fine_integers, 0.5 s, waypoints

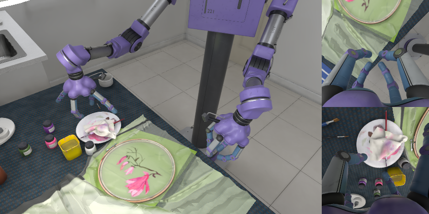R 630 -508 132, -2 2 -100, 100 5 -1, 71, tips 0 -46 179, 146 0 157, 0 45 179, -146 0 157. L 690 100 145, 6 -29 -96, -56 -80 21, 35, tips 0 27 179, 27 0 179, 0 -27 179, -26 0 179. Camera 1280 70 844, -72 -23 -66, -32 95 1
63013,-50756,13173,-21525,-22535,-67,7145,0,-4560,17920,14586,-21,15719,37,4545,17926,-14579,-9,15748,68997,9989,14456,27471,-8388,2011,3464,0,2728,17905,2689,-36,17919,-6,-2697,17891,-2634,-23,17890

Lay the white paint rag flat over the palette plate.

64130,-48151,9900,-13691,-27551,-370,7158,0,-4571,17919,14567,-23,15725,37,4561,17920,-14562,-11,15766,68995,10000,14446,27468,-8381,2011,3477,0,2675,17880,2732,4,17894,-10,-2664,17888,-2623,-7,17852
